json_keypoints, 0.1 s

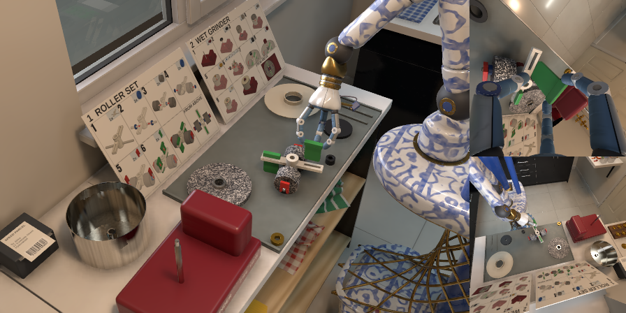R 359 223 1024, -9 55 -83, -18 81 55, 59, tips 0 -42 147, 31 16 147, -31 16 148. Base. Camera -32 1269 1961, 39 -63 -67, -84 -54 1
{"arm": {"points": [369.5, 157.1, 1124.3, 365.4, 190.6, 1002.7, 351.6, 254.6, 1046.1], "thumb": [0.0, -41.9, 146.9], "index": [30.8, 16.0, 147.4], "middle": [-31.3, 16.2, 147.7]}, "base": [0.0, 0.0, 0.000]}

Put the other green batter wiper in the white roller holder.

{"arm": {"points": [365.8, 156.6, 1114.7, 361.5, 196.8, 997.3, 350.6, 248.5, 1032.6], "thumb": [0.0, -41.7, 146.8], "index": [9.4, 14.1, 141.4], "middle": [-11.0, 13.6, 141.8]}, "base": [0.0, 0.1, 0.000]}
